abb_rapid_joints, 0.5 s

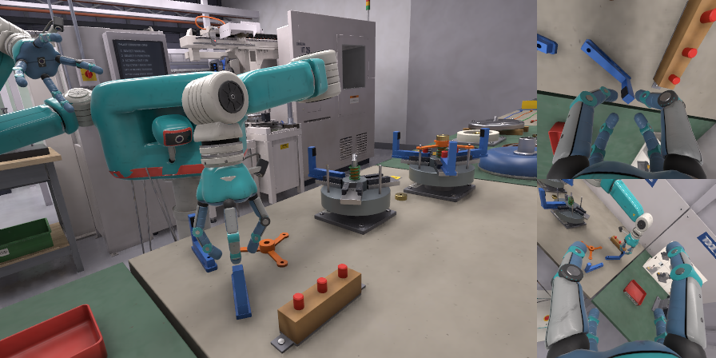R joints 64 41 -8 134 82 -87 127, 368 -80 399, 40 79 -46, 85 -51 -15, 126, tips 0 -73 123, 72 0 123, 0 72 123, -72 0 123. L joints 83 50 -78 73 -90 81 143, 584 273 114, 10 2 -99, -24 97 0, 37, tips 0 25 123, 25 0 123, 0 -25 123, -25 0 123. Torso joints 459. Base. Camera 982 366 330, -96 -8 -27, -6 99 -9
T_ROB_R: MoveAbsJ [63.8,40.6,-8.1,133.5,82.0,-86.6,126.8], vmax, fine, tool0;
T_ROB_R: g_MoveTo 126.1;
T_ROB_R: Set_thumb [0.0,-72.5,123.2];
T_ROB_R: Set_index [72.4,0.0,123.3];
T_ROB_R: Set_middle [0.0,72.4,123.3];
T_ROB_R: Set_ring [-72.4,0.0,123.3];
T_ROB_L: MoveAbsJ [82.9,50.3,-78.0,72.9,-90.3,80.6,143.4], vmax, fine, tool0;
T_ROB_L: g_MoveTo 36.7;
T_ROB_L: Set_thumb [0.0,24.9,123.2];
T_ROB_L: Set_index [24.9,0.0,123.3];
T_ROB_L: Set_middle [0.0,-25.2,123.1];
T_ROB_L: Set_ring [-25.3,0.0,123.2];
Set_torso [458.7];
Set_base [0.0,0.0,0.0];

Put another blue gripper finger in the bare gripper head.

T_ROB_L: MoveAbsJ [82.6,50.2,-78.0,72.6,-90.3,80.4,143.1], vmax, fine, tool0;
T_ROB_L: g_MoveTo 36.6;
T_ROB_L: Set_index [25.2,0.0,123.3];
T_ROB_L: Set_middle [0.0,-25.0,123.2];
T_ROB_L: Set_ring [-25.2,0.0,123.3];
Set_base [-0.1,0.0,0.0];
